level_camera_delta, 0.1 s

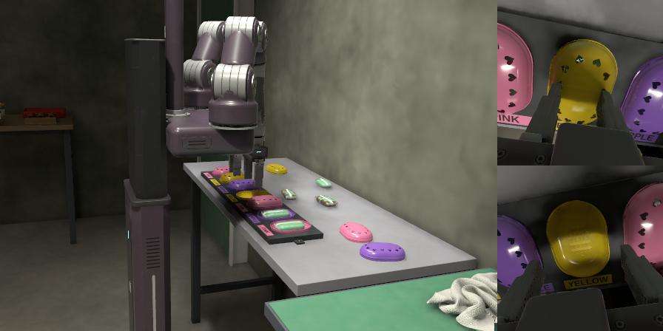R 27 441 1636, 0 100 1, 33 1 -94, 93. L -41 464 1838, 1 100 -1, 33 -1 -94, 44. Base. Camera 520, 1 23 97, 100 -3 0

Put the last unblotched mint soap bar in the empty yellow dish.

R501501503500500500500 L501501502 B500500500
